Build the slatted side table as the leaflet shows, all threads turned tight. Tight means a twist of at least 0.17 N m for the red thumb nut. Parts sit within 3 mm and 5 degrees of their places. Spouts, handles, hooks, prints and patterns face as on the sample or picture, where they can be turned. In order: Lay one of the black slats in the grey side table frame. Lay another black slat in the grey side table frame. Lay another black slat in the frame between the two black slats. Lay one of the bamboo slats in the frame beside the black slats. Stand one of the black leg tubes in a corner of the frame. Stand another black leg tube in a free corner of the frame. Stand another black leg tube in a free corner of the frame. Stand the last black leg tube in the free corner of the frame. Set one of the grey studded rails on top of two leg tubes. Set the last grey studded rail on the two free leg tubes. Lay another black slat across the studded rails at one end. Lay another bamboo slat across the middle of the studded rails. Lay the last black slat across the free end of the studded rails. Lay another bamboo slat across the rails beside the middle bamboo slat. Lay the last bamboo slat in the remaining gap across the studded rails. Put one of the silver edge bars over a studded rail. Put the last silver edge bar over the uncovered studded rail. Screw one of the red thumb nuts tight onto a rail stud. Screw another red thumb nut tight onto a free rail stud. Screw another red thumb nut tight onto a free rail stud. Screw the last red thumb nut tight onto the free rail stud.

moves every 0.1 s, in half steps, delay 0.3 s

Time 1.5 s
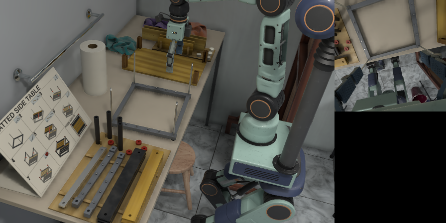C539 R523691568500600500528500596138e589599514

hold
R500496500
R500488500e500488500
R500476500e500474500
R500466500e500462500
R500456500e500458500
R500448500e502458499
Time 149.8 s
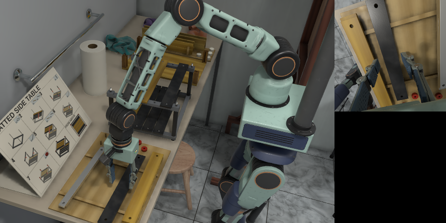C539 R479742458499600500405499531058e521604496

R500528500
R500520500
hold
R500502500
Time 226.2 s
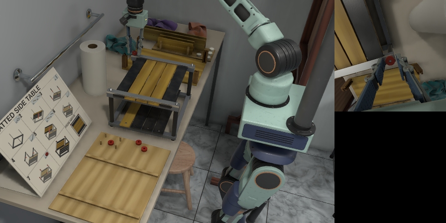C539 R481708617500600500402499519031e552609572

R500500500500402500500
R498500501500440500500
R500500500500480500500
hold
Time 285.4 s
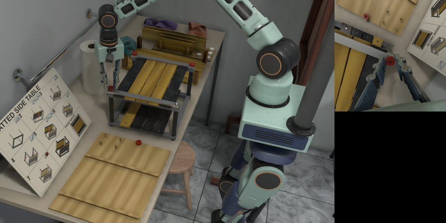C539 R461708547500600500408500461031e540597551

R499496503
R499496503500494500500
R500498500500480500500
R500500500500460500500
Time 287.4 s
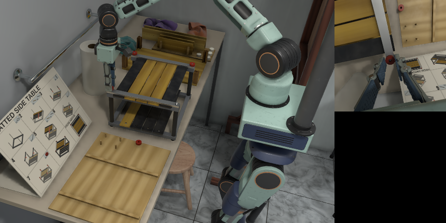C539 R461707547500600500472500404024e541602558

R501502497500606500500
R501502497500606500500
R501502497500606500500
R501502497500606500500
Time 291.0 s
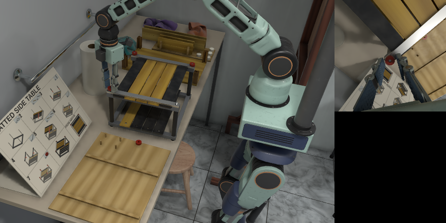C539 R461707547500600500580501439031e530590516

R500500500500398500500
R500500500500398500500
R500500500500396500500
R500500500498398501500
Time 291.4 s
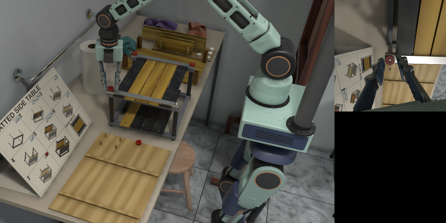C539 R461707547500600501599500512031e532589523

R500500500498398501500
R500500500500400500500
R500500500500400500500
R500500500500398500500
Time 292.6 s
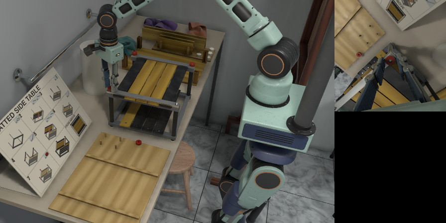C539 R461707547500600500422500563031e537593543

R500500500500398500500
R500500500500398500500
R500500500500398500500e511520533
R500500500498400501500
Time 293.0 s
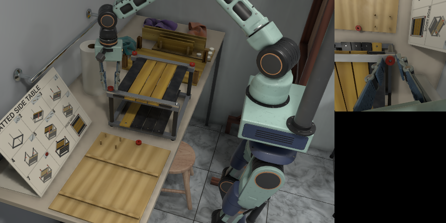C539 R461707547500600500400500499031e539595549

R500500500498398501500
R500500500500404500500
R500500500500442500500
R498500501501480502500
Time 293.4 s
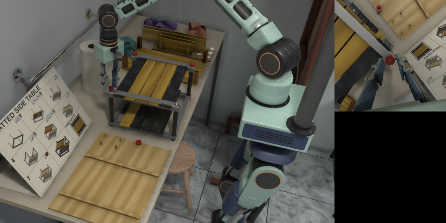C539 R461707547500600500437500422031e540600555

hold
hold
R500500500500514500488
R500500500499532498500
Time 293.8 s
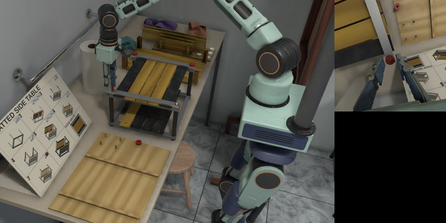C539 R461707547499600501469500405031e541602558

R502500499499560498500
R500500500500588500500
R500500500500600500500
R499502498500602500494
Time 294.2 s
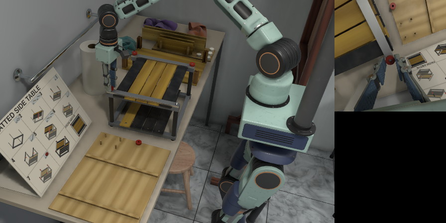C539 R461707547500600500453500412024e541601557

R499502498500602500500
R499502498500604500500e495486478
R499502498500602500500
R499502498500600500500
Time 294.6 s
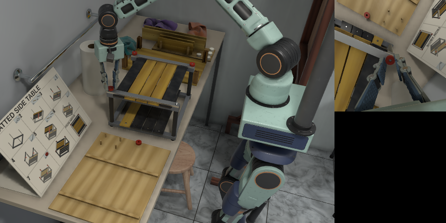C539 R461707547500600500405500468023e539597552

R499502498500602500500
R499502498500602500500
R499502498500602500500
R499502498500600500500
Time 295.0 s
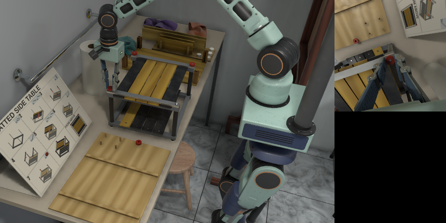C539 R461707547500600500410500544023e538594546

R499502498499602498500
R499502498499602498500
R499502498500602500500
R499502498500602500500
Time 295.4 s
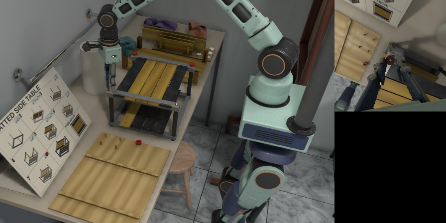C539 R461707547499600500467500594023e536591540

R500504500500602500500e493500479
R500504500500602500500
R500504500499604498500
R500504500499602498500
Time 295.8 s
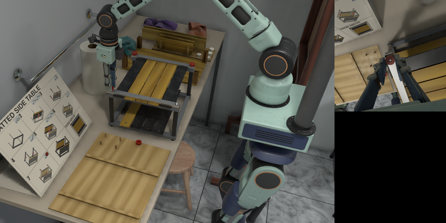C539 R461707547500600501533500594023e534590533

R500504500500602500500
R500504500500602500500
R500504500500602500500
R502504499500602500500
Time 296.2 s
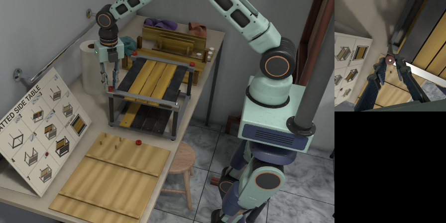C539 R461707547500600500594500535023e533590527

R502504499500602500500
R502504499500600500500
R502504499499602498500
R502504499499602498500
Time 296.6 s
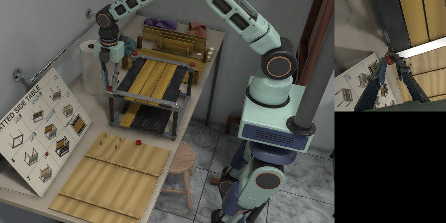C539 R461707547499600500591501458023e531590521

R502504499501600497500
R502506499499594498500
R502504499499558498500
R502504499499520498500
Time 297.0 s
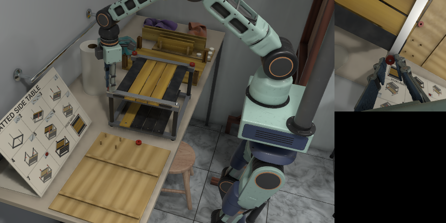C539 R461707547499600500536501407023e529591514

hold
hold
R502504499499486498510
R502504499499466498508
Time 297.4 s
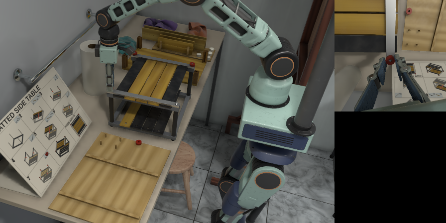C539 R461707547499600501500501400023e528592510

R502504499499434498500
R501500502500406500500e510490536
R501500502500392500500
R501500502500392500500
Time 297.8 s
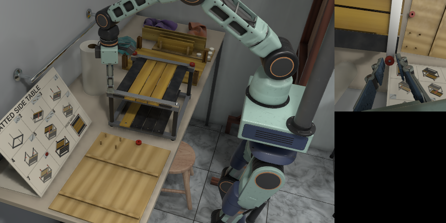C539 R461708547500600500518500402031e528592510

R500500500500392500500
R500500500498392501500
R500500500498392501500
R498498501500392500500
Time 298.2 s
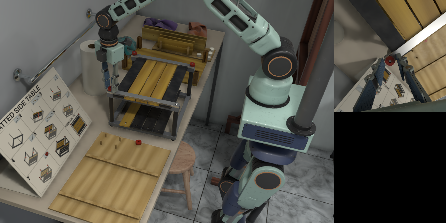C539 R461708547500600501584500445031e530590518

R499498498500390500500
R500500500500392500500
R500500500500392500500
R500500500498390501500
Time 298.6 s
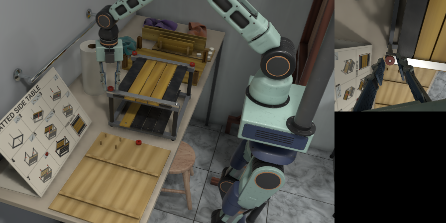C539 R461708547500600500597500525031e532590524

R500500500498392501500
R501500502500392500500
R500500500500392500500e510508536
R499500498500392500500
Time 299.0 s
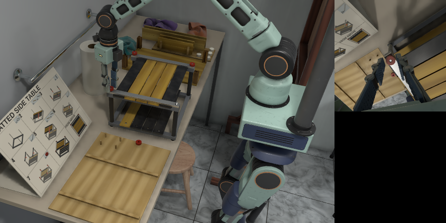C539 R461708547500600500547500588031e534590531

R500500500500392500500
R500500500500392500500
R500500500500392500500
R500500500500390500500
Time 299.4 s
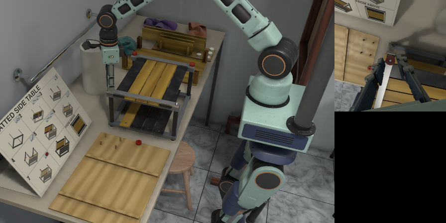C539 R461708547500600500466500594031e536591539

R500500500500390500500
R500500500500392500500
R500502500498392501500e510518536
R500500500498392501500
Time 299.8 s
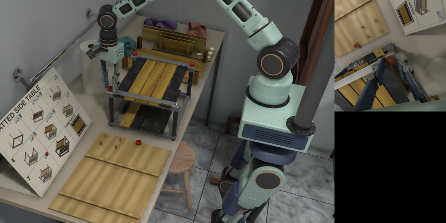C539 R461708547500600500412500548031e538594545

R501500502500392500500
R500500500501392502500
R499500498501390502500
R500500500500398500500
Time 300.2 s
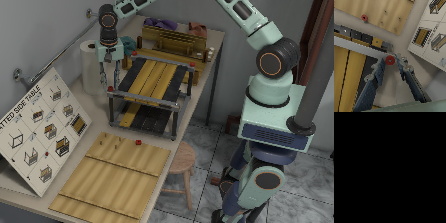C539 R461708547500600500409500458031e539597552

R500500500500438500500
R500500500500480500500
hold
hold
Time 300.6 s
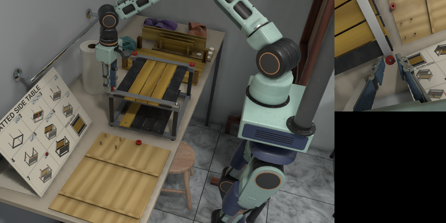C539 R461708547500600500464500407031e541601557

R500502500500514500488e499504503
R500500500500532500500
R500500500500562500500
R500500500500588500500
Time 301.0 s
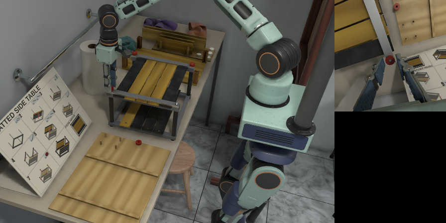C539 R461708547500600500466500406031e541601558

R500500500500600500500
R500500500500602500495
R500500500500602500500
R500500500500600500500
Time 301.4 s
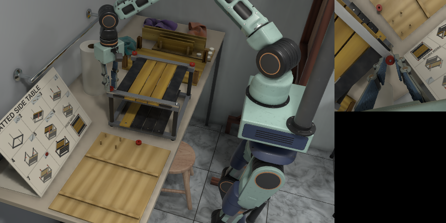C539 R461708547500600500423500436023e540600555

R500500500500600500500
R500500500500602500500
R500500500500602500500e492490477
R500500500500602500500
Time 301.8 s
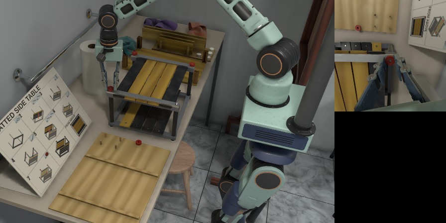C539 R461708547500600500400500508023e539596549

R500500500500602500500
R500502500499602498500
R500502500499602498500
R500502500499602498500
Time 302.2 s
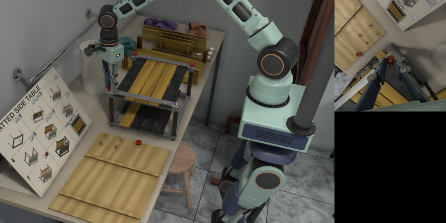C539 R461708547499600500434499575023e537593543

R500502500500602500500
R500502500500602500500
R500502500500600500500
R502502499500602500500
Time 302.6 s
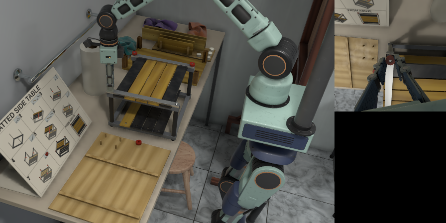C539 R461708547500600500506500600023e535591537

R502502499500602500500
R502502499500602500500e493500479
R502502499500602500500
R502502499500602500500
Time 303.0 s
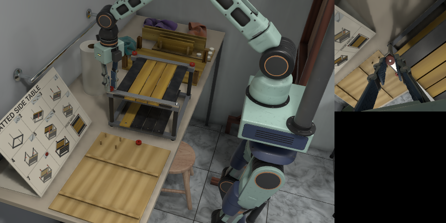C539 R461708547500600501574500567023e533590530

R502502499500602500500
R502502499500600500500
R502504499500602500500
R502504499499602498500
